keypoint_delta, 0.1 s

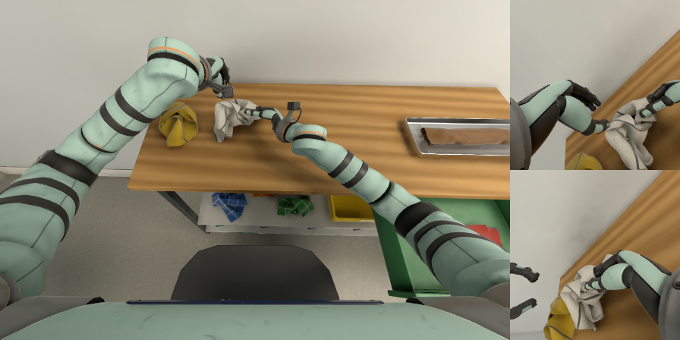R -16 423 415, -96 3 26, 25 47 85, 0, tips 13 35 106, 19 43 106, 4 43 106. L -79 348 420, 14 96 23, -12 25 -96, 28, tips 13 -19 104, 18 -59 105, 4 -60 105. Base. Head 0 55. Camera 1355, 0 88 47, 100 0 0

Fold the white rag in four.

R507484503498509488497507489t503525490i497484492m500491495 L498496499499500496501498505t500501500i500499500m500500500 B500500500 E500500
